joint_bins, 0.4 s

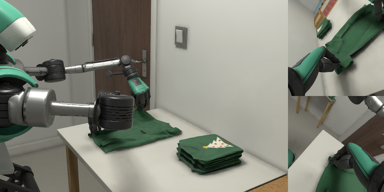R joints 97 31 -100 107 98 -36 -21, 422 87 30, 1 13 -99, 1 99 13, 0, tips 12 41 125, 21 52 126, 3 51 126, -13 47 121, -28 49 110. L joints 87 27 -64 51 98 -76 -75, 672 145 73, 17 3 -98, -1 100 3, 0, tips 16 -42 125, 23 -52 126, 8 -47 125, -13 -47 122, -28 -49 110. Torso joints 186. Base. Camera -26 -1136 593, 47 83 -30, 87 -49 1

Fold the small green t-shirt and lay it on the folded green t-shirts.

122 137 132 132 132 134 118 0 128 128 128 128 128 128 128 128 128 128 128 128 128 128 128 134 120 125 132 120 128 143 1 128 128 128 128 128 128 128 128 128 128 128 128 128 128 128 128 128 128 128
